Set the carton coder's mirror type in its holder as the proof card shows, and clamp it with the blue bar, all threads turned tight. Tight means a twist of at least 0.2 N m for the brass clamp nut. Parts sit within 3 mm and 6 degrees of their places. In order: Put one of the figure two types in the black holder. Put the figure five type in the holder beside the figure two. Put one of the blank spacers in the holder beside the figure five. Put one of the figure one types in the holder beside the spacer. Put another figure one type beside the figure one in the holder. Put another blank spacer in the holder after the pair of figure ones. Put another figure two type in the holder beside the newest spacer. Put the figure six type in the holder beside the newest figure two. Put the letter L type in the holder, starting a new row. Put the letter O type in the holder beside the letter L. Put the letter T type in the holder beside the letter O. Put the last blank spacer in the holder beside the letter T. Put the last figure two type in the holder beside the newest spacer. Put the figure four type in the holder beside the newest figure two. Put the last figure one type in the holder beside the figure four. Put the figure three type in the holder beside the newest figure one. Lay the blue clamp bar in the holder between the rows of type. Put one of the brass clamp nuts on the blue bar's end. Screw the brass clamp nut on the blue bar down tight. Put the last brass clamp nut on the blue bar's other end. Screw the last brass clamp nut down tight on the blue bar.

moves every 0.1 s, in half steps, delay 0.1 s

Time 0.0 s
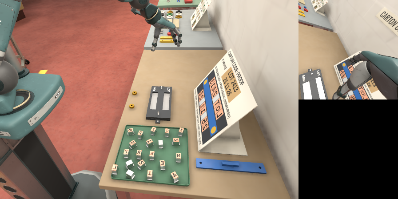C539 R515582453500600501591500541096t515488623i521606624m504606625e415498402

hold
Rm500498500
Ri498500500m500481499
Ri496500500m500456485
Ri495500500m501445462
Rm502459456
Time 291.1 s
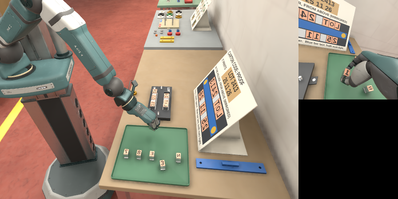C539 R498644396519596523577500436010t515530625i515566625m506544571e417522414

R541498636500472500500
R541498638499472502500
R541498638499472502500
R541498636500474500500
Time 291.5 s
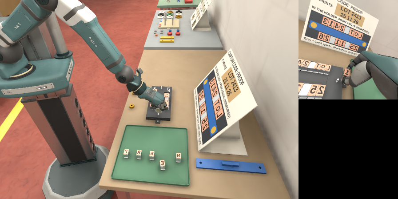C539 R507644423513596525588500453010t515530625i515566625m506544571e420523426

R540498635500474500500
R538498633498474499500
R536500628498476499500
R528508600500482500500
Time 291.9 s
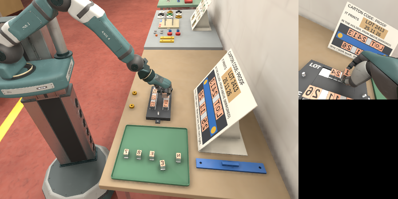C539 R515643450508596525595500470010t515530625i515566625m506544571e424526439

R520518568500488500500
R508530532
R501536509
R500526500
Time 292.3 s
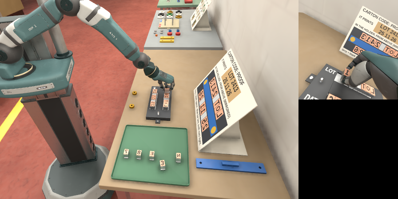C539 R518648462506597525597500477010t515530625i515566625m506544571e427532445

R498514499
R498504499
hold
hold
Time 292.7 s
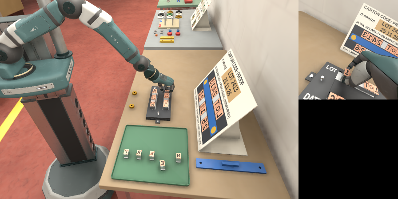C539 R518651462506596526597500477010t515530625i515566625m506544571e428535446

R497504495503504499500
R496506492505508497500
R496510492505506497500
R499512496
R501512496500502500500
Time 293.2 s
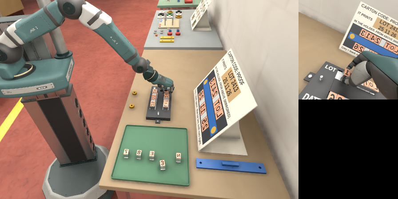C539 R518652461508596528596500474010t515530625i515566625m506544571e428535445

R503510497
hold
hold
hold
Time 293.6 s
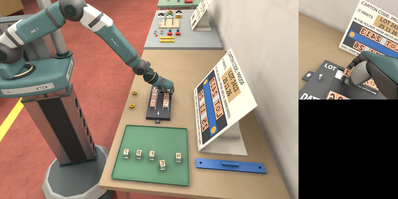C539 R518654461508596528596500473011t515529625i515565625m506544570e429537445

Ri500499500
Rt500501500
Rt500499500i500501500
Rt500497500i500503500
Rt500496500i500504500
Ri500502500
R498500499t500497500m500500501
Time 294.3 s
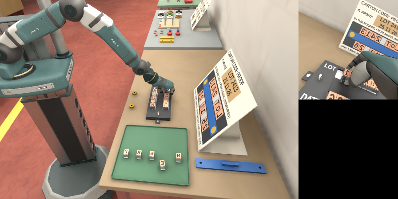C539 R518654461508596528596500473016t514526625i515569625m506544570e429537445

Rm500500502
R499498502500500500500i500501500
R500486506m500500502
R500474506t501499499i500502500
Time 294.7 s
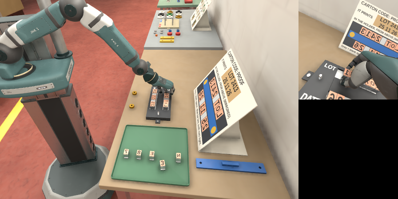C539 R518654461508596528596500473018t514524625i515569625m506544572e429537445

R497464484503506499500
R492464455506514496500t501499500m500500501
R488478416508524494500m500500501
R483494387511532493500
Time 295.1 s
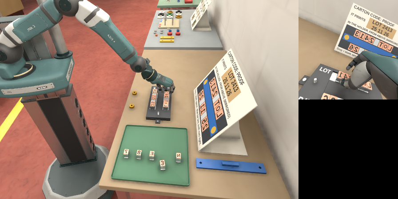C539 R517647455512595530594499467020t515523624i515571625m506543573e427532443

R481502372513536492500
R478502369511536491500
R478502369511536491500
R479502367511536491500
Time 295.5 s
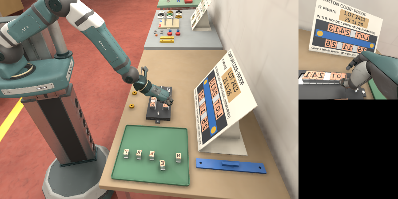C539 R514647430525591533583497444020t515522624i515571625m506543574e425529432

R479504367512536489500
R479504367512536489500
R477504364510536489500
R477504364511536487500
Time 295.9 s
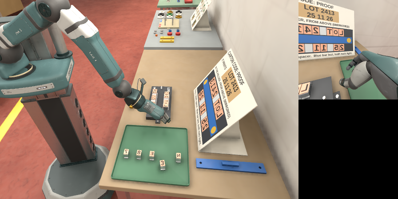C539 R510648403541585533565498424020t515522624i515571625m506543574e424530420

R476504362511536487500
R476504362511536487500
R478502369509534486500
R480502382506530487500
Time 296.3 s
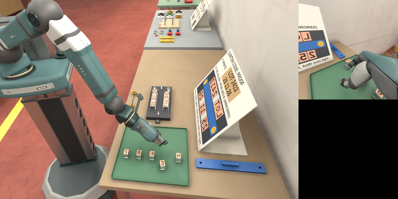C539 R507648376556579527544499410020t515522624i515571625m506543574e421533407

R483502410505522491500
R488502441502514494500
R492500468501508496500
R495500484
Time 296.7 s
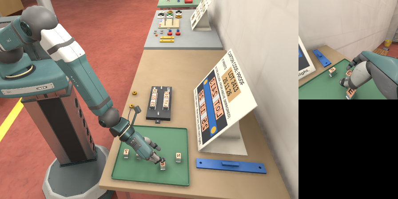C539 R505648360564574521531500405020t515522624i515571625m506543574e419537399

hold
hold
hold
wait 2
R503504492
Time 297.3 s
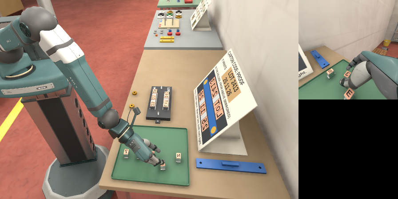C539 R504648358564574520530500405020t515522624i515571625m506543574e419537398

R505510485500502500500
R504516480
R504520480
R502524488
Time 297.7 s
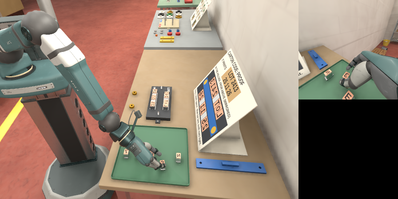C539 R505651355564574520529500404020t515522624i515571625m506543574e419540397

R499524496500500500500
R501516498
R500508500
hold
